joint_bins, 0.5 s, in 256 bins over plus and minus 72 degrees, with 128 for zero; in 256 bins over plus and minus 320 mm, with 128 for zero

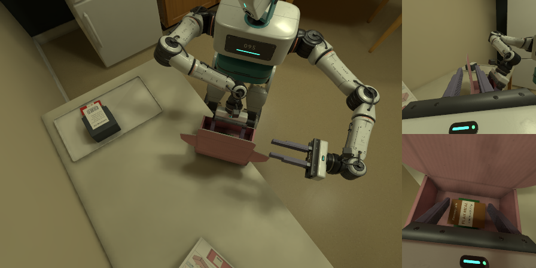R joints 111 11 -112 109 65 -73 106, 512 -1 822, 62 0 -78, 0 -100 0, 112. L joints 91 49 -87 60 -2 79 93, 565 165 1054, 0 -100 0, -100 0 0, 37. Torso joints 207. Base. Camera 885 -13 1808, -37 -9 -92, -27 96 1

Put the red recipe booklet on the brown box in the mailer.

144 145 137 137 146 119 119 203 128 128 128 128 128 128 128 74 128 128 128 128
